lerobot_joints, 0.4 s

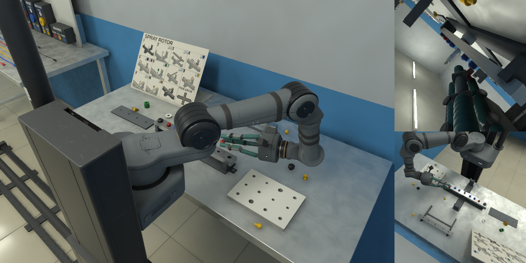R joints 33 2 77 88 2 114 -115, 429 -21 95, -25 96 -14, -1 -15 -99, 21. Torso joints 797. Base. Camera -276 -479 777, 61 51 -61, 64 -77 -1
{"j1.pos": 33.1, "j2.pos": 1.9, "j3.pos": 77.2, "j4.pos": 87.9, "j5.pos": 2.1, "j6.pos": 114.1, "j7.pos": -115.5, "grip.pos": 16, "t1.pos": 796.6, "forward.pos": 0.0, "left.pos": 0.0, "turn_left.pos": 0.0}

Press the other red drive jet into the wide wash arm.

{"j1.pos": 33.6, "j2.pos": 1.3, "j3.pos": 79.4, "j4.pos": 87.5, "j5.pos": 1.3, "j6.pos": 116.3, "j7.pos": -121.3, "grip.pos": 8, "t1.pos": 796.6, "forward.pos": 0.0, "left.pos": 0.3, "turn_left.pos": 0.0}
